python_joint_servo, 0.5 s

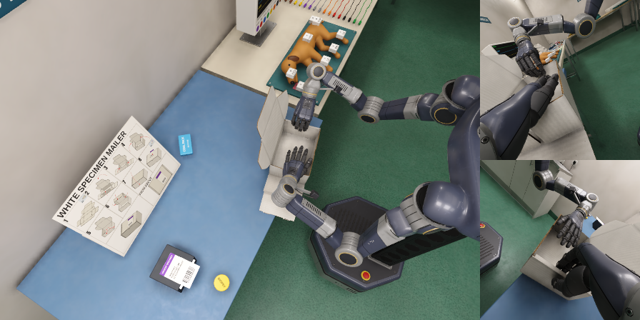R joints 13 50 -21 66 64 -108 -76, 518 -94 871, -2 11 -99, -19 98 11, 8, tips 15 34 125, 21 56 126, 4 56 125, -12 56 122, -28 56 109. L joints 41 30 -45 84 78 -90 -62, 451 92 814, -9 -38 -92, -22 91 -35, 28, tips 51 -105 74, 27 -143 97, 4 -154 102, -18 -145 97, -40 -123 85. Torso joints 517. Base. Camera 407 691 1923, 23 -42 -88, -88 -48 0
right.servo_j([0.232, 0.874, -0.374, 1.156, 1.114, -1.892, -1.324])
right.gripper.move(0.008)
right.move_thumb(0.015, 0.034, 0.125)
right.move_index(0.021, 0.056, 0.126)
right.move_middle(0.004, 0.056, 0.125)
right.move_ring(-0.012, 0.056, 0.122)
right.move_little(-0.028, 0.056, 0.109)
left.servo_j([0.715, 0.517, -0.782, 1.460, 1.368, -1.568, -1.077])
left.gripper.move(0.028)
left.move_thumb(0.051, -0.105, 0.074)
left.move_index(0.027, -0.143, 0.097)
left.move_middle(0.004, -0.154, 0.102)
left.move_ring(-0.018, -0.145, 0.097)
left.move_little(-0.040, -0.123, 0.085)
torso.move(0.517)
base.move(0.000, 0.000, 0.000)

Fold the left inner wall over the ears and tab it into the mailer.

right.servo_j([0.233, 0.854, -0.380, 1.138, 1.101, -1.870, -1.353])
right.gripper.move(0.000)
right.move_thumb(0.021, 0.077, 0.099)
right.move_index(0.019, 0.032, 0.113)
right.move_middle(0.005, 0.045, 0.119)
right.move_ring(-0.012, 0.047, 0.118)
right.move_little(-0.027, 0.053, 0.108)
left.servo_j([0.713, 0.517, -0.781, 1.455, 1.369, -1.565, -1.082])
left.move_thumb(0.051, -0.104, 0.074)
left.move_ring(-0.018, -0.144, 0.098)
left.move_little(-0.040, -0.122, 0.086)
